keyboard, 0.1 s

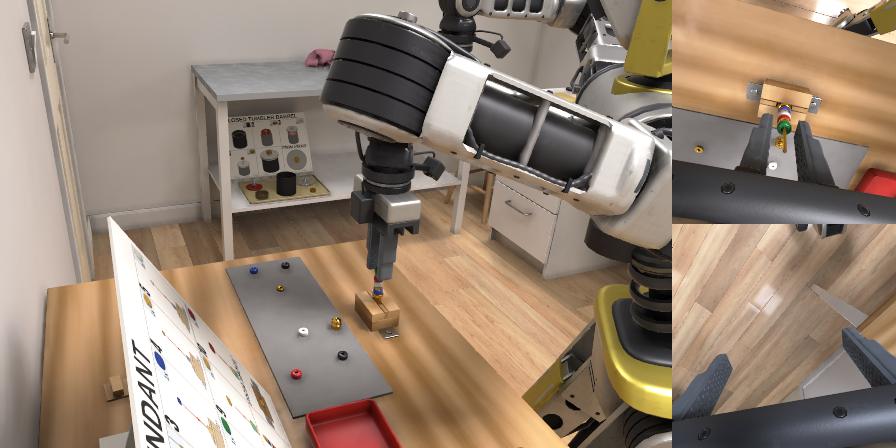R 222 299 1107, 0 100 0, -27 0 -96, 110. L 78 416 728, -1 100 -1, 38 -1 -93, 23. Base. Camera 506, 2 44 90, 100 -4 0

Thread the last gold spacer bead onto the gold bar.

L> a6 r6 s2 z5
